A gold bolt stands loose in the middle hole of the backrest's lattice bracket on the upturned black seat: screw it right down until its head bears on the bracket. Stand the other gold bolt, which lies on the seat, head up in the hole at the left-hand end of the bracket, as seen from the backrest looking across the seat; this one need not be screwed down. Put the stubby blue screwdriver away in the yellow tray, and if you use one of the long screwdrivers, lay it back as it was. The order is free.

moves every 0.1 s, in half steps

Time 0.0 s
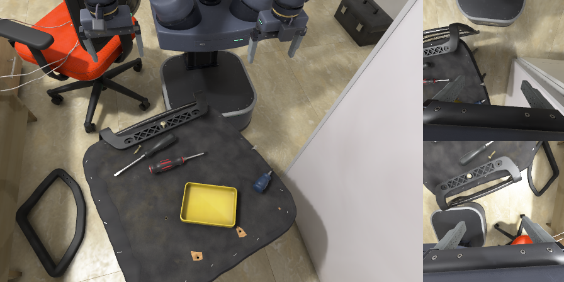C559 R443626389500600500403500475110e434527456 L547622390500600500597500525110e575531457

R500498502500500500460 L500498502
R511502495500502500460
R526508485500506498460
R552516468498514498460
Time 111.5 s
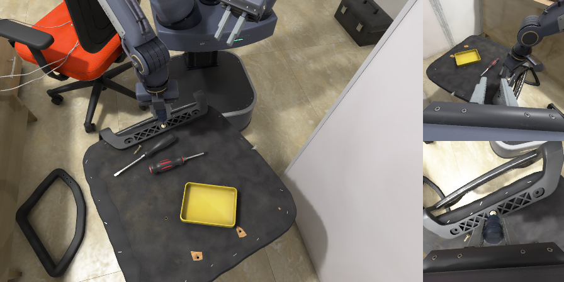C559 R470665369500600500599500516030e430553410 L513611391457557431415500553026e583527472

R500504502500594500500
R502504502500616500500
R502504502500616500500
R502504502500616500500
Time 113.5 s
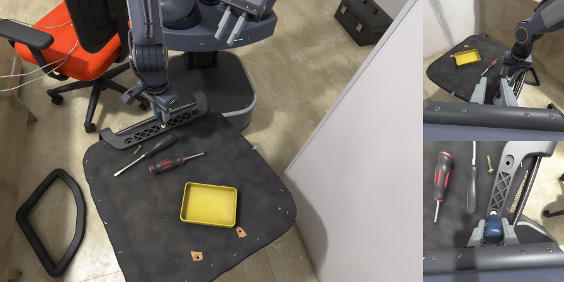C559 R470665368500600500429500571030e465542412 L513611391457557430415500553026e583527472

R500504502498616500500
R502504504498618500500
R502504502498618500500
R502504502500616500500
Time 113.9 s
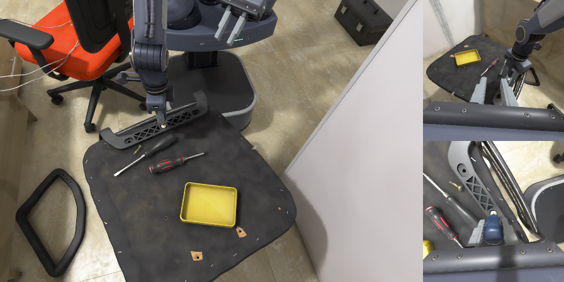C559 R470665369500600500506500600030e474542413 L513611391457557430415500553026e583527472

R502504502500616500500
R502504502500618500500
R502504502500618500500
R502504502500618500500
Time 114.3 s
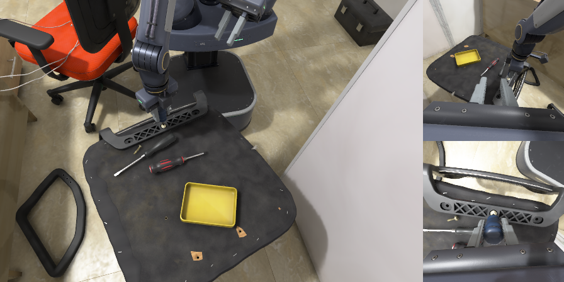C559 R470665369500600500578500563030e485544414 L513611391457557430415500553026e583527472

R500504502500608500500e544518501
R500498502500570500500
R500492502500522500500
R500490502500460500500
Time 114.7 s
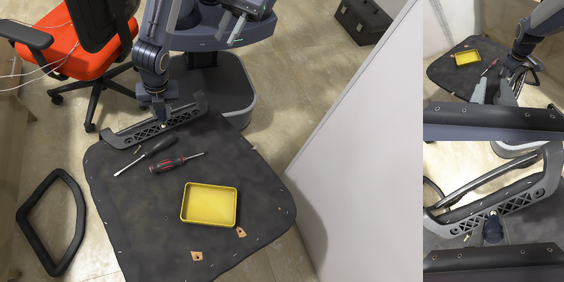C559 R470665369500600500598500518030e491546415 L513611391457558431415500553026e583528473

R500494502500414500500
R500498500498390500500
R500498500498388500500
R498496500500388500500
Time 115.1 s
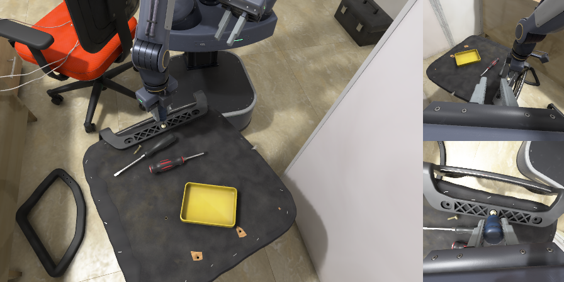C559 R470664369500600500570500572030e482543415 L513611391457557430415500553026e583527473

R498498500500386500500
R500498500500386500500
R500498500500388500500
R500498500500386500500
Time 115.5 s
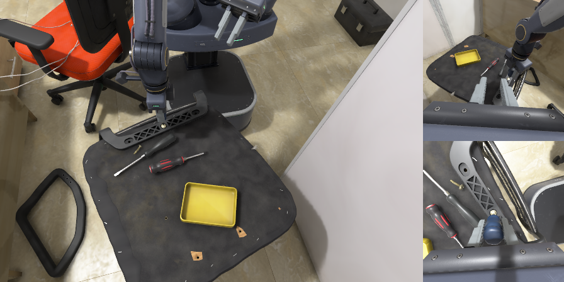C559 R470664369500600500483500599030e472541414 L513611391457557431415500553026e583527473

R500498500500386500500
R502498500500386500500
R502498500500388500500
R500498500500386500500
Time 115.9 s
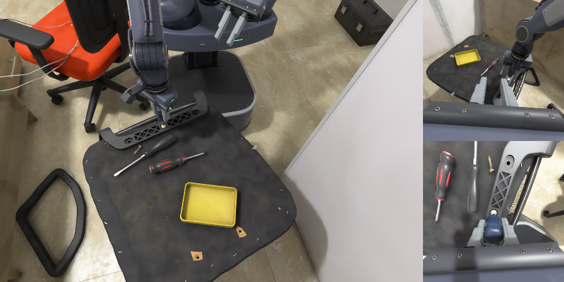C559 R470664368500600500416500554030e462541413 L513611391457557431415500553026e583527473

R500498502500384500500
R502500502500386500500
R502498502500386500500
R502498502500388500500
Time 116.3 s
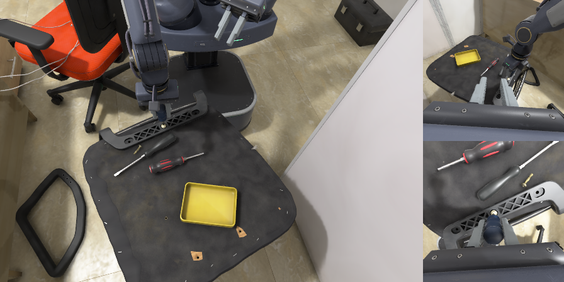C559 R470664368500600500404500473030e454542413 L513611391457557431415500553026e583527473

R500498502500386500500
R500500502500386500500
R502498502500386500500
R502498502498386500500
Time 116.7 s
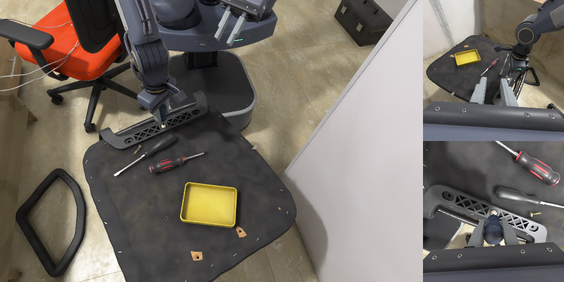C559 R470664368500600500456500410030e446544412 L513611391457557431415500553026e583527473

R500498502498386500500
R500498502500388500500
R500498502500386500500
R500500502500386500500
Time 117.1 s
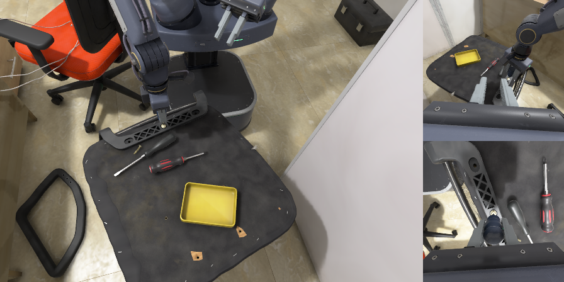C559 R470664369500600500536500407030e439547411 L513611391457557431415500553026e583527473

R500500504500384500500
R500498502500386500500
R500498502498388500500
R500498502498384500500
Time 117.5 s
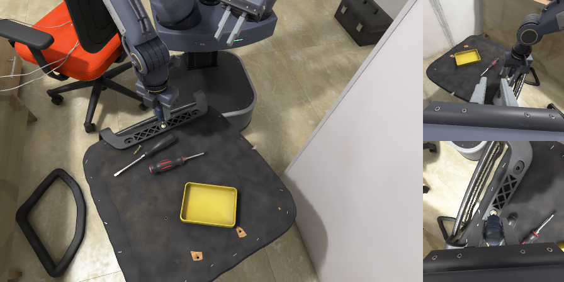C559 R470664369500600500593500464030e433550411 L513611391457557431415500553026e583527473

R500500502500390500500
R500506502500432500500
R500510500500474500500
R502508502
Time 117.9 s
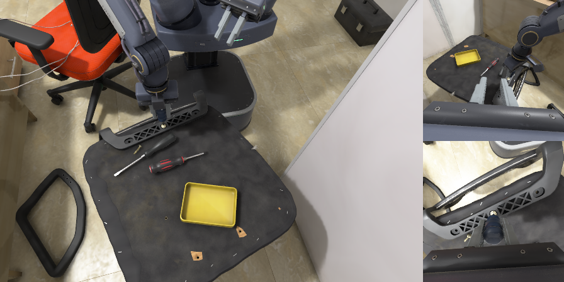C559 R470665369500600500599500516030e430553410 L513611391457557431415500553026e583527473

hold
hold
R500504502500548500500
R502504500500594500500
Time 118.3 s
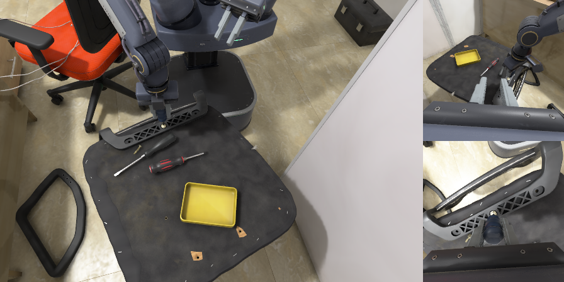C559 R470665369500600500600500504030e431553410 L513611391457557431415500553026e583528472

R502504500500614500500
R502504500498616500500
R500504502498616500500
R500504500500618500500
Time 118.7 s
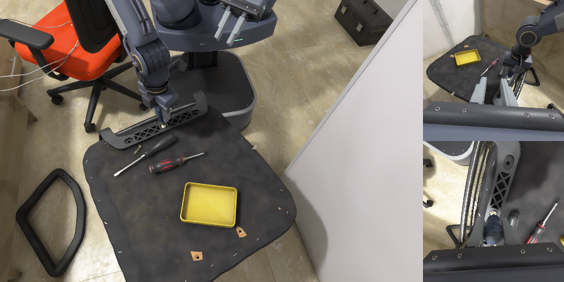C559 R470665369500600500571500429030e437549411 L513611391457557430415500553026e583528473

R500504500500616500500
R500504500500618500500
R500504502500618500500
R500504502500616500500
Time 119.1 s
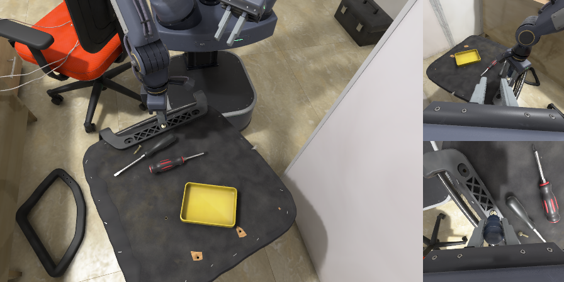C559 R470665368500600500495500400030e443546411 L513611391457557430415500553026e583528473

R500504502500618500500
R500504502500618500500
R500504502500618500500
R500504502500618500500
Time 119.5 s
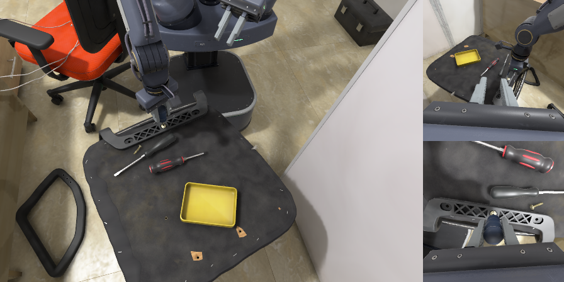C559 R470665368500600500422500437030e451544412 L513611391457557430415500553026e583528473

R500504502500616500500
R500504502500616500500
R500504502500616500500
R500504502500616498500
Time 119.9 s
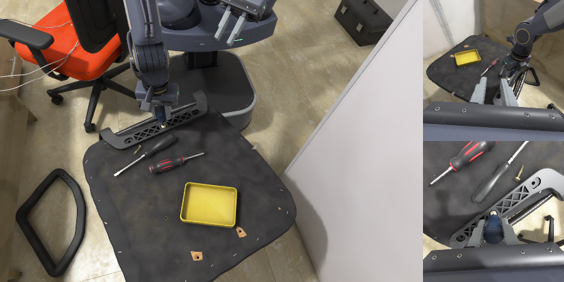C559 R470665368500600500401500515030e459542412 L513611391457557430415500553026e583528473

R500504502500618498500
R500504502500616500500
R502504504500616500500
R502504504500616500500
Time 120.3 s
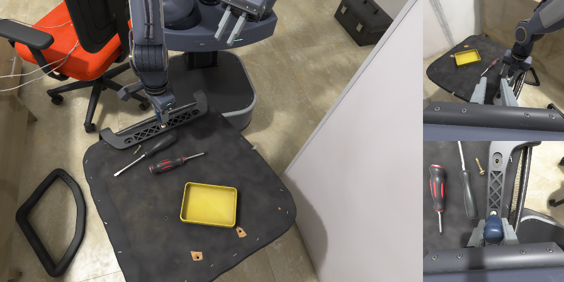C559 R470665368500600500445500583030e468542413 L513611391457557430415500553026e583528473

R502504504500620500500e542504499
R502504502500618500500
R500504502500616500500
R502504502500614500500
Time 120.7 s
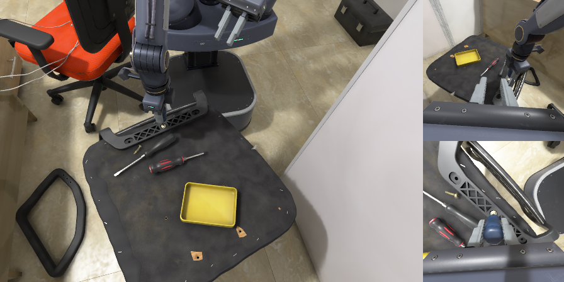C559 R470665369500600500527500596030e477543413 L513611391457557430415500553026e583527472

R502504504498616500500
R502504504498616500500
R502504502500618500500
R502504502502610500500
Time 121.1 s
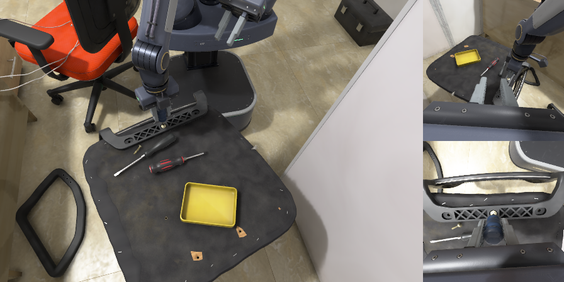C559 R470665369500600500589500545030e488545414 L513611391457557431415500553026e583527472

R500498502500568500500
R500492502500522500500
R500490502500460500500
R500492500500414500500
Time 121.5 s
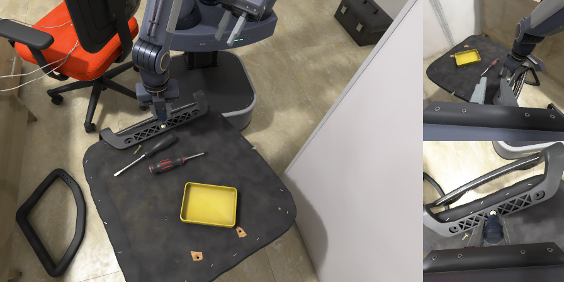C559 R470664369500600500596500529030e490546415 L513611391457557431415500553026e583527472

R498496500500390500500
R498498500500386500500
R500498500500386500500
R500498500500386500500
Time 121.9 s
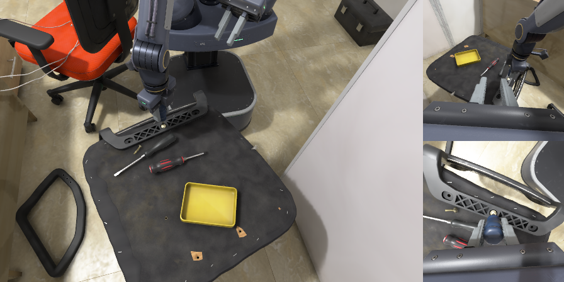C559 R470664369500600500544500590030e480542414 L513611391457557431415500553026e583527472

R500498500500388500500
R500498500500386498500
R500498500500386498500
R500498500500386500500
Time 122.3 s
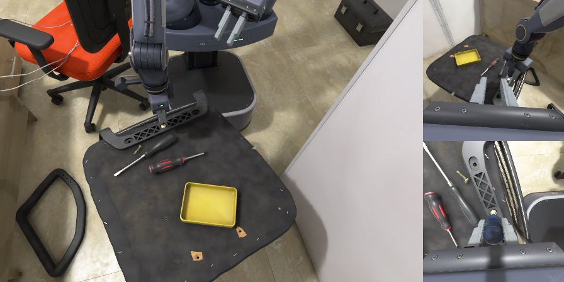C559 R470664368500600500463500593030e470541414 L513611391457557431415500553026e583527472

R502498500500386500500
R502498500500384500500
R500500502500386500500
R500500502500386500500
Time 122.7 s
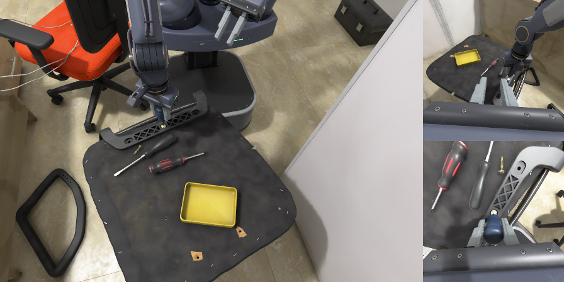C559 R470664368500600500406500534030e461541413 L513611391457557431415500553026e583527472

R502498502500388500500
R502498502500386500500
R500498502500386500500
R500498502500386500500
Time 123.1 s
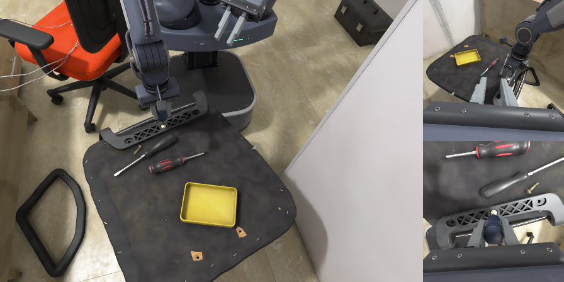C559 R470664368500600500411500454030e453543412 L513611391457557431415500553026e583527472

R502498502500384500500
R502498502500388500500
R500498502500386500500
R500498502500388500500
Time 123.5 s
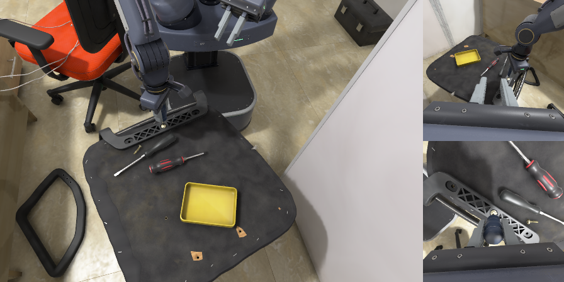C559 R470664369500600500476500403030e445545412 L513611391457557431415500553026e583527472

R500500502500386500500
R502500502500384500500
R500498502500386500500
R500498502498388500500
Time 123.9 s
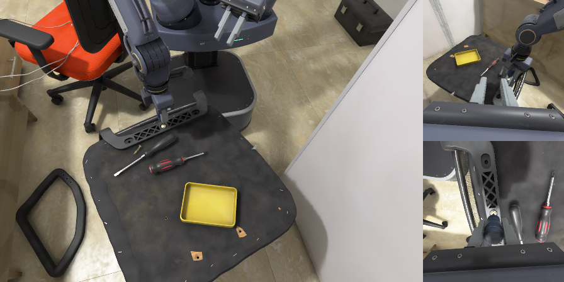C559 R470664369500600500556500417030e438548411 L513611391457557431415500553026e583527472

R500498502500386500500
R500498502500384500500
R500498502500384500500
R500500502500392500500
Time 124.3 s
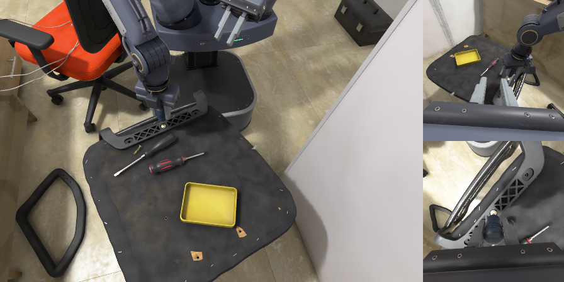C559 R470664369500600500599500485030e432551411 L513611391457557431415500553026e583527472

R500506502500432500500
R500512502500474500500
hold
hold
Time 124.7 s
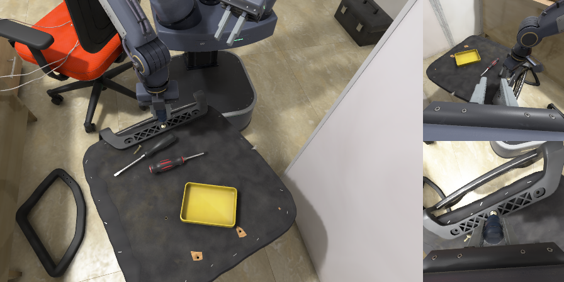C559 R470665369499600500599501516030e431553410 L513611391457557430415500553026e583527472

hold
R500504500500546498500
R502504500500594498500
R502504500500616500500
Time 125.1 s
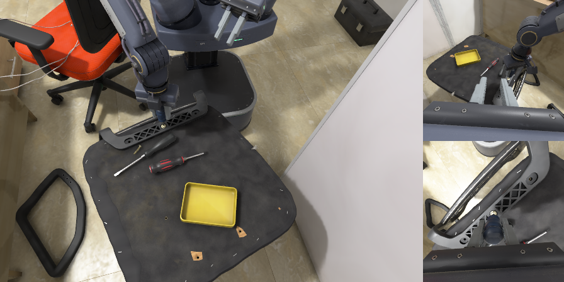C559 R470665369500600500597500475030e432552410 L513611391457557430415500553026e583527472

R502504502500618500500
R502506502498618500500
R502506500498618500500
R502506500500618500500
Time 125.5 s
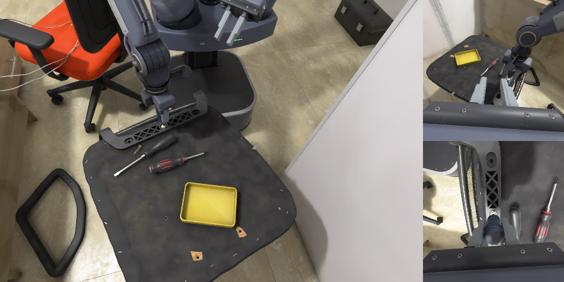C559 R470665369500600500545500411030e439548410 L513611391457557430415500553026e583527472

R500506500500620500500
R500506500500616500500
R500506500500616500500
R500506502500616500500
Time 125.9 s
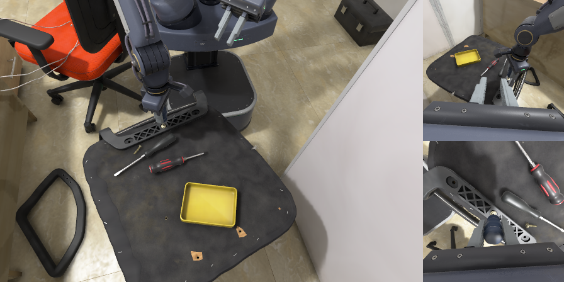C559 R470665368500600500464500407030e446545411 L513611391457557430415500553026e583527472

R500506502498618500500
R500506502498616500500
R500506502500616500500
R500506502500618498500
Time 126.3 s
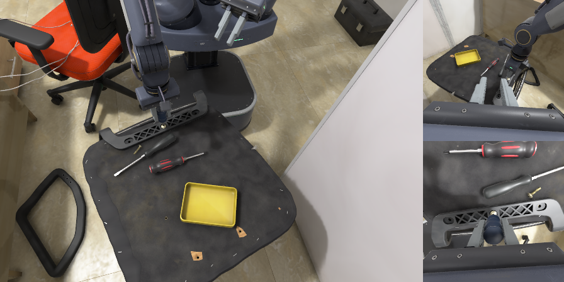C559 R470665368499600500407499464030e454543411 L513611391457557430415500553026e583527472

R500506502500616498500
R500506502500618500500
R500506502500618500500
R500506504500618500500
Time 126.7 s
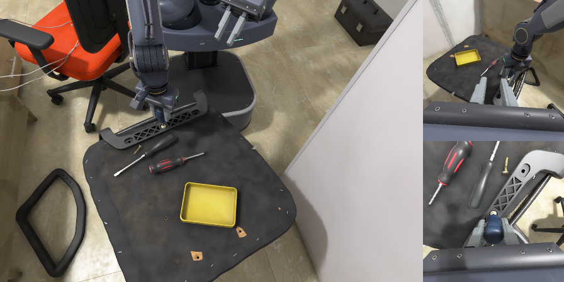C559 R470665368500600500411500546030e462542412 L513611391457557430415500553026e583527472

R500506504500618500500
R500506504500616500500
R502506504500616500500
R502506504500616500500
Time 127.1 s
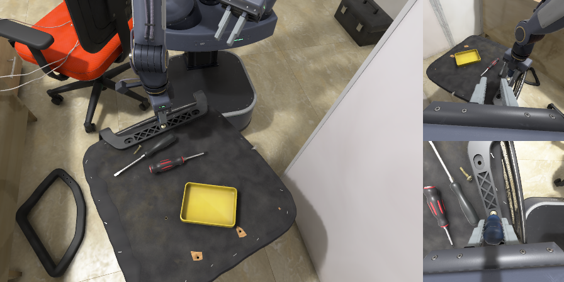C559 R470665368500600500474500597030e471542413 L513611391457557430415500553026e583527472

R502506504500618500500e542508501
R502506502500616500500
R502506502500618500500
R502506502498616500500
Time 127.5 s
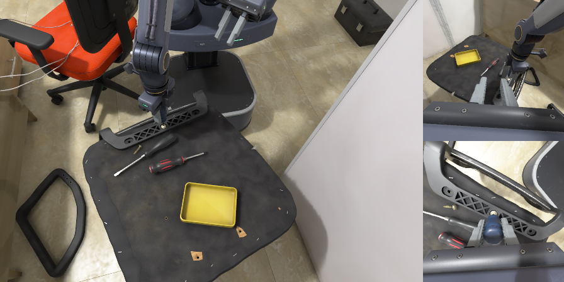C559 R470665369500600500554500584030e481544413 L513611391457557430415500553026e583528473

R502506502498618500500
R502506502500616500500
R502504502500608500500
R502498502500570500500
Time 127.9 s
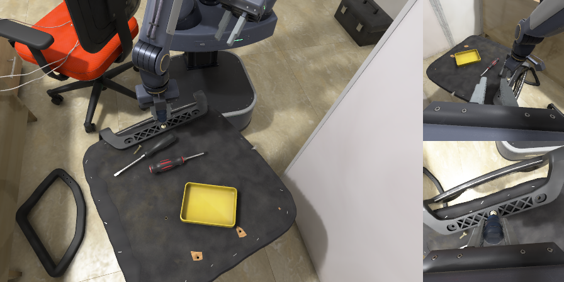C559 R470665369500600500598500522030e491547414 L513611391457557431415500553026e583528473

R500492502500522500500
R498492500500460500500
R500494500498412500500
R500498500498390500500
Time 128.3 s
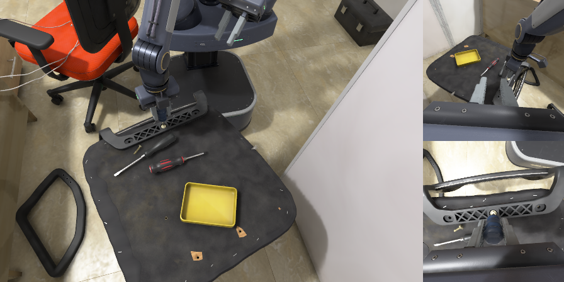C559 R470665369500600500583500556030e489545415 L513611391457557431415500553026e583528473

R498498502500388500500
R498498500500386500500
R500498500500388500500
R500498500500386500500
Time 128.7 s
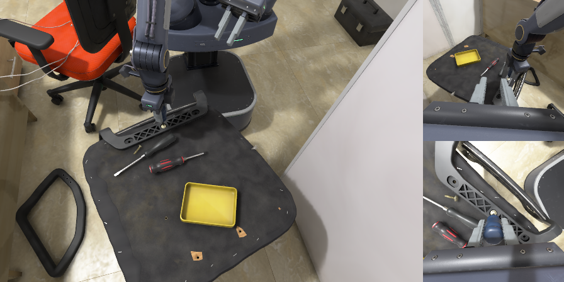C559 R470665369500600500514500599030e478542414 L513611391457557431415500553026e583527473

R500498500500386500500
R500498500500388500500
R500498500500386500500
R502498500500384500500
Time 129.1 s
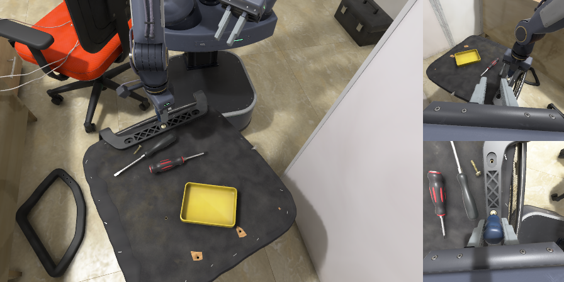C559 R470665368500600500436500577030e468541413 L513611391457557431415500553026e583527473

R502498500500388500500
R502498502500384500500
R500498502500384500500
R500500502500388500500
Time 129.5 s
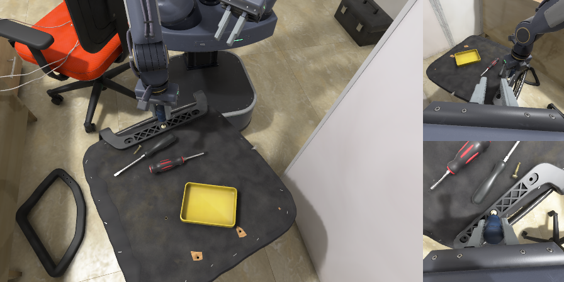C559 R470664368500600500400500503030e459542413 L513611391457557431415500553026e583527473

R502500500500390500500
R502498500500388500500
R500498502500386500500
R500498502500386500500
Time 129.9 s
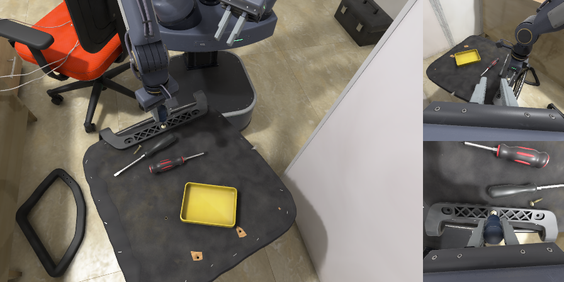C559 R470665368500600500430500428030e451543412 L513611391457557431415500553026e583527473

R502498504500386500500
R502498502500388500500
R500498502500386500500
R500498502498386500500
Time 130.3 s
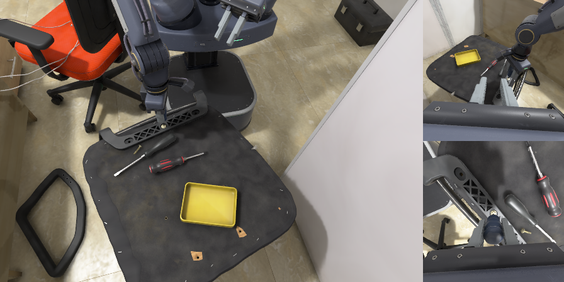C559 R470664368500600500506500400030e444546411 L513611391457557431415500553026e583528473

R500500504498384500500
R500500502500386500500
R500498502500388500500
R500498502500384500500
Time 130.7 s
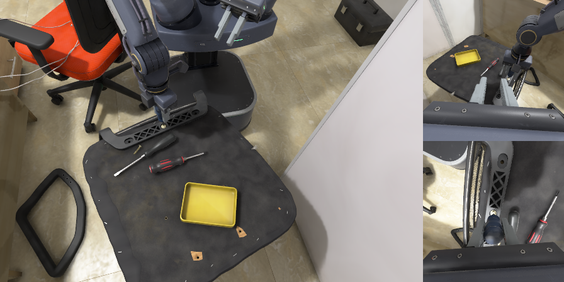C559 R470664369500600500579500438030e437549411 L513611391457557431415500553026e583528473

R500498504500384500500
R500498502500388500500
R500500500498394500500
R500506500498432500500
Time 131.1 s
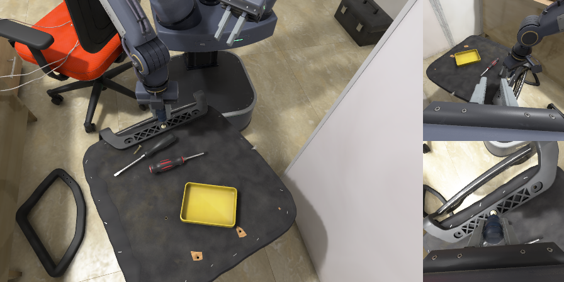C559 R470665369500600500599500511030e431552410 L513611391457557431415500553026e583528473

R500510502500476500500
R502508502
R502506502500500500500
hold
hold
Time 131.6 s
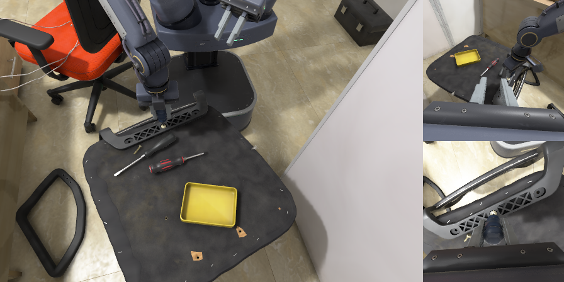C559 R470665369500600500599500516030e431553410 L513611391457557431415500553026e583527472

R502506502500548498500
R502506502500594498500
R502506502500614500500
R502506502500616500500
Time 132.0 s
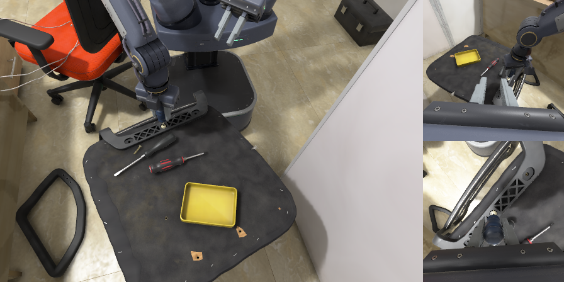C559 R470665369500600500593500464030e434551410 L513611391457557430415500553026e583528472

R502506502500616500500
R502506502500614498500
R502504502500618498500
R502504502500618498500
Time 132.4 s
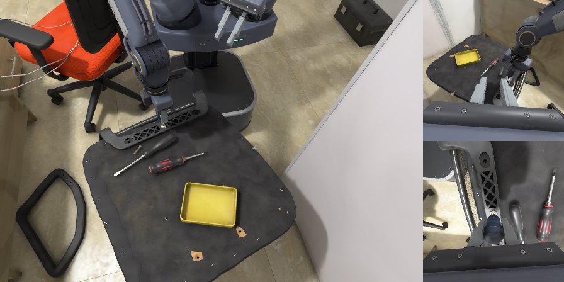C559 R470665369500600500536500407030e441547411 L513611391457557430415500553026e583528473

R502504500500616500500
R502504500500620500500
R502504500500618500500
R500504500498616498500
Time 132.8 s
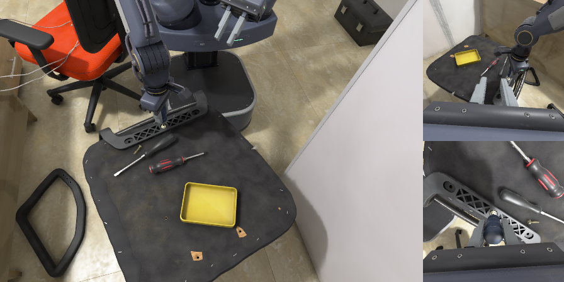C559 R470665368499600500455500411030e448545411 L513611391457557430415500553026e583528473

R500504502498618498500
R500504500500618500500
R500504500500618500500
R500504502500618500500
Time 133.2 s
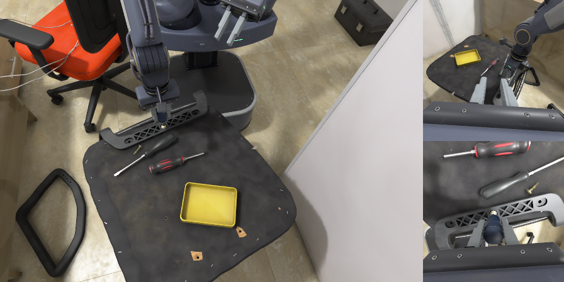C559 R470665368500600500403500474030e456543411 L513611391457557430415500553026e583528473

R500504502498618500500
R500504502500620500500
R500504502500618500500
R500504502500616500500
